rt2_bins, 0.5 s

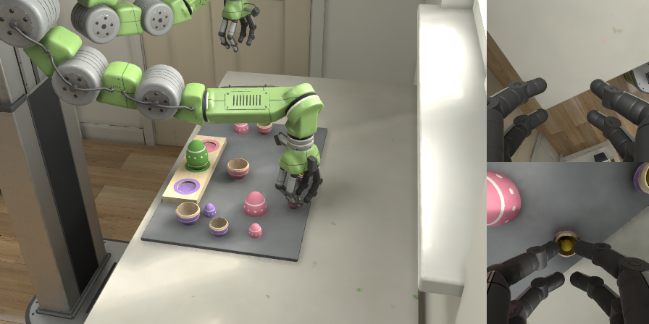R 639 -109 53, 0 0 -100, 66 75 0, 14, tips 19 -16 147, 18 14 147, -18 9 145, -18 -12 145. L 341 513 156, 0 0 -100, -49 -87 0, 43, tips 18 30 147, 18 -29 146, -18 -29 146, -18 29 146. Base. Camera 800 -1234 946, -21 79 -57, 97 23 -3

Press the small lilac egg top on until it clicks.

0 118 126 143 128 128 158 173 128 118 128 128 138 128 128 141 129 128 116 129 128 128 128 128 128 128 166 128 128 128 128 128 128 128 128 128 128 128 128 128 128 128
